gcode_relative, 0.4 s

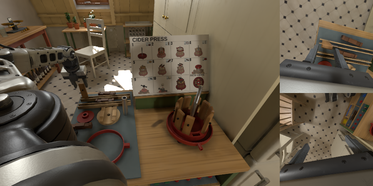R 369 -283 429, 0 0 -100, 0 100 0, 110. L 224 760 129, 14 22 -97, 85 -53 0, 48. Base. Head 52 37. Camera 94 68 538, 50 63 -60, 78 -62 0

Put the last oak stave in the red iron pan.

T2 G91 G1 X1.2 Y1.5 Z-8.7
